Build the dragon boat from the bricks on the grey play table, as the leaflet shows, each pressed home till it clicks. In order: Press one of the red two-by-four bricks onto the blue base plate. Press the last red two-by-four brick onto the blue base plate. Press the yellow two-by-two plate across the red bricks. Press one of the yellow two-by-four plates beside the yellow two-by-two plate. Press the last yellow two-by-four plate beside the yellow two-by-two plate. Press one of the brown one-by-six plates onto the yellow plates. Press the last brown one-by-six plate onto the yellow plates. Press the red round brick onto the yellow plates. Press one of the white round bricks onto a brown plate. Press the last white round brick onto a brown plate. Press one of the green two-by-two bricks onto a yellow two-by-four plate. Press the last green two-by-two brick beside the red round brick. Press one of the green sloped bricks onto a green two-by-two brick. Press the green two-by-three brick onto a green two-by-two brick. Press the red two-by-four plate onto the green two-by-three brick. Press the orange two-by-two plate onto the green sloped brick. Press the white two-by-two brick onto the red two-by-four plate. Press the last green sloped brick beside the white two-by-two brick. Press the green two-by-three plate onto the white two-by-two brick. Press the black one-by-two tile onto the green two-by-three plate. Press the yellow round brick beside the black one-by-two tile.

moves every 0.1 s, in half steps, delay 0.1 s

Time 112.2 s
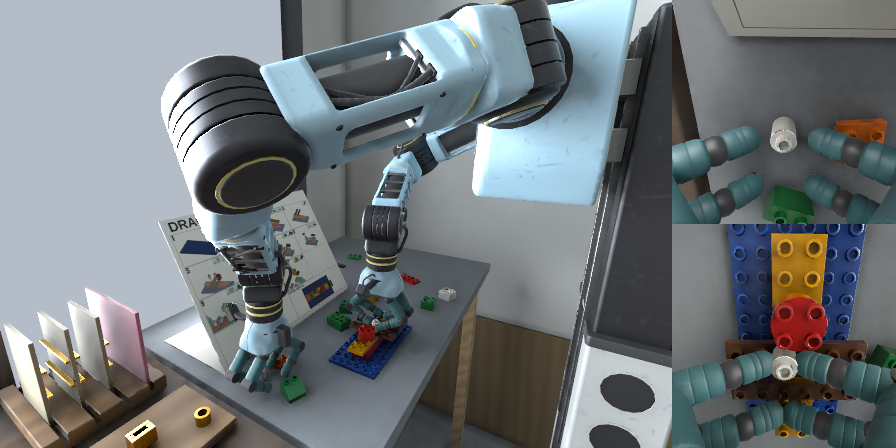C515 R521597405500600500414500551010t519487609i519513609m481506606r481493606e550515470 L470606376500600500554500584028t519522609i519478609m481478609r481522609e481501318

hold
R503500500
R503494500
R503494500i500491495m500498498r500502498
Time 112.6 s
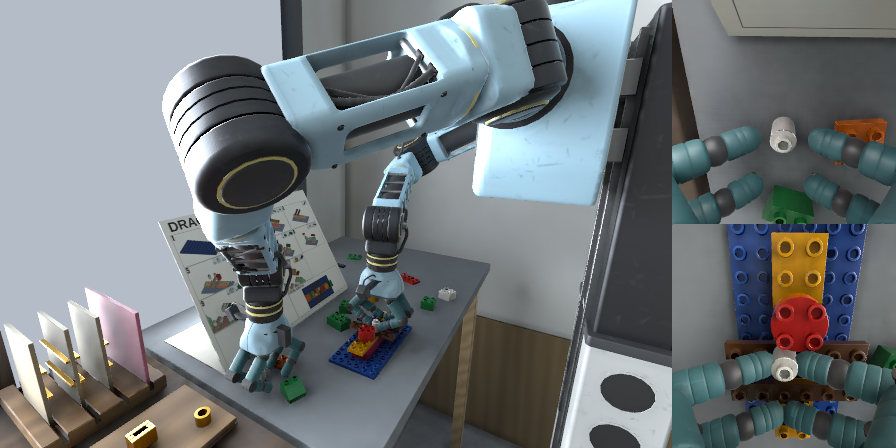C515 R521597405500600499414500551010t519487608i519514608m481506606r481493606e551515470 L470606376500600500554500584028t519522609i519478609m481478609r481522609e481501318

Rt500506497
R503496500i500491495
Rm500499499r500501499
hold
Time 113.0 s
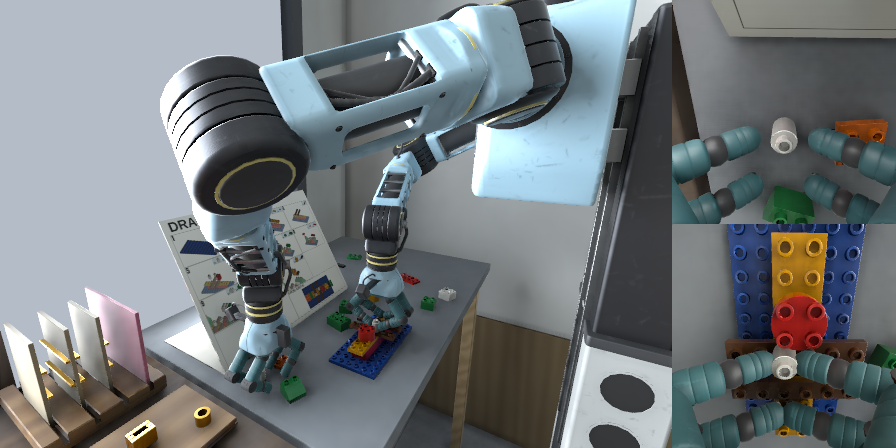C515 R521596405500600500414500551010t519487609i519514609m481506605r481493605e550514470 L470606376500600500554500584028t519522609i519478609m481478609r481522609e481501318

Rt500505497r500501500
Rt500503499i500496498 Lt500489500i500511500m500511500r500489500
Rt500500499i500500499m500499500r500501500 Lt500497499i500505498m500505498r500495498
Rt500498500i500502500m500502500r500498500 Lt500497500i500504500m500504500r500496500
Rt500496500i500504500m500504500r500496500 Lt500495500i500505500m500505500r500495500
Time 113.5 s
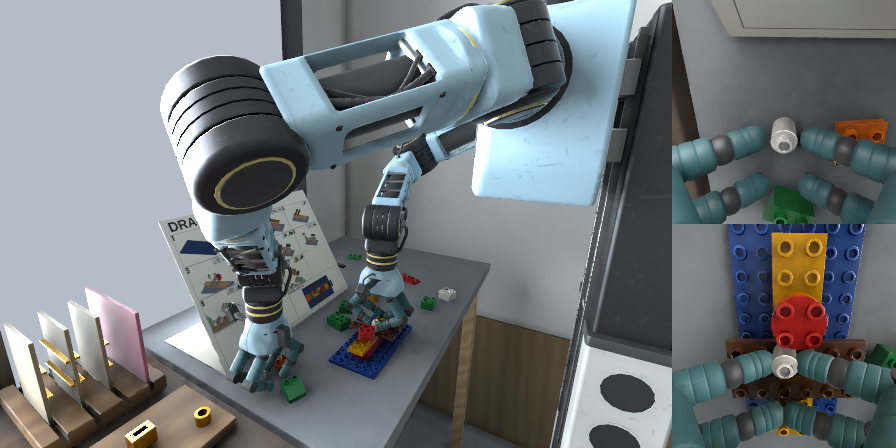C515 R521596405500600500414500551011t519487610i519514609m481506606r481493606e550514470 L470606376500600500554500584016t519516609i519484609m481484609r481516609e481501318

Rt500491499i500509499m500513501r500489501 Lt500496501i500504501r500496501
Rt500491499i500509499m500513502r500488502 Lt500495500i500505500r500495500
Rt500495500i500504500m500511503r500490503 Lt500498498i500504497m500504497r500496497
Rt500499500r500494502 Lt500494494i500511491m500509492r500491492
